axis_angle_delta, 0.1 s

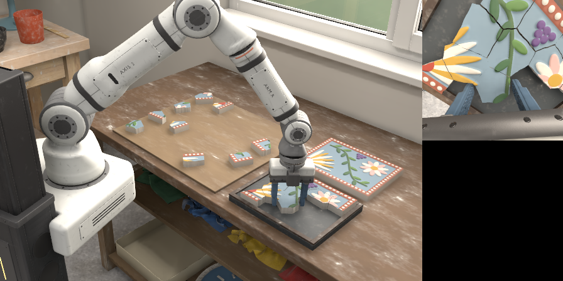R 329 -479 41, 0 0 -100, 48 -88 0, 63. Base. Camera -742 -825 873, 76 41 -51, 48 -88 1

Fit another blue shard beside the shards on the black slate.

position: 0.0 0.0 0.2; rotation: 0.86 -0.50 0.06 0.1; gripper: 7.0
base: 0.0 0.0 0.0
